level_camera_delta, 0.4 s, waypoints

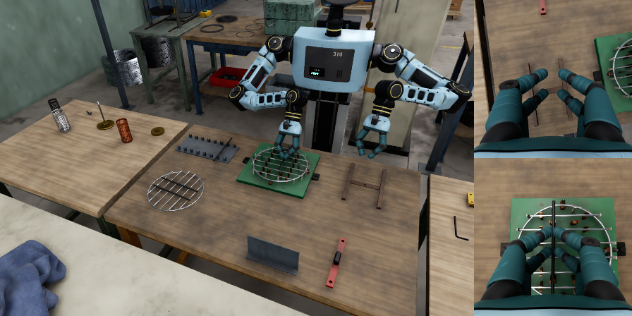R 144 779 1006, -23 84 -50, -91 0 42, 0, tips 18 -7 131, 19 7 130, -19 9 131, -19 -9 131. L 412 707 902, -30 85 -43, -82 0 57, 14, tips 19 15 131, 19 -15 131, -19 -15 131, -19 15 131. Base. Camera 871, -3 61 79, 100 6 0

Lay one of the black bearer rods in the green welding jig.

R499534500500498500500t500501499i500497499m500495498r500505498 L500500500500500500499t500500500i500500500m500500500r500499500 B500500500
